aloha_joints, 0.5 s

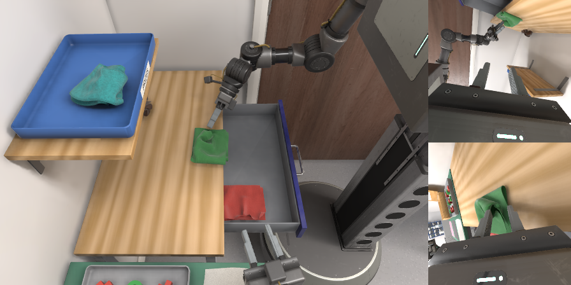R joints 8 11 1 85 -60 -33 -107, 522 -160 798, 47 59 -66, 0 -75 -67, 34. L joints 20 66 -66 93 -3 51 39, 402 291 937, 26 -96 -9, 97 26 0, 42. Torso joints 845. Base. Camera 477 516 1557, 3 -61 -79, -100 -2 -2
[0.343, 1.151, -1.149, 1.625, -0.048, 0.889, 0.683, 0.38, 0.131, 0.199, 0.009, 1.480, -1.039, -0.579, -1.872, 0.31, 0.845, 0.000, 0.000, 0.000]

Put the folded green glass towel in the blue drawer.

[0.343, 1.151, -1.149, 1.624, -0.048, 0.890, 0.683, 0.38, 0.127, 0.246, 0.033, 1.509, -1.093, -0.553, -1.821, 0.28, 0.845, 0.000, 0.000, 0.000]
